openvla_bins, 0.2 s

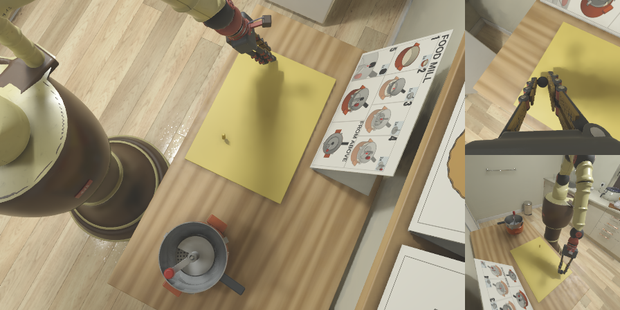R 103 -310 1128, 51 13 85, 11 97 -21, 24. Camera 1988, 0 -21 -98

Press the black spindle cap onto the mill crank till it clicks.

116 156 109 126 124 127 1
